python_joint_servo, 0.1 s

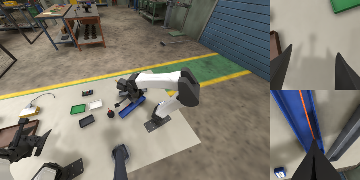R joints 36 -18 131 63 113 112, 254 -196 70, 28 -28 -92, 94 26 21, 0. L joints -41 -43 151 41 56 104, 296 330 120, 69 -15 -71, -55 -74 -38, 75. Camera -92 -37 642, 57 -31 -76, -47 -88 0
right.servo_j([0.623, -0.319, 2.289, 1.107, 1.974, 1.952])
right.gripper.move(0.000)
left.servo_j([-0.709, -0.749, 2.640, 0.713, 0.973, 1.818])
left.gripper.move(0.075)

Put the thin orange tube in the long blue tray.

right.servo_j([0.634, -0.322, 2.300, 1.107, 1.974, 1.964])
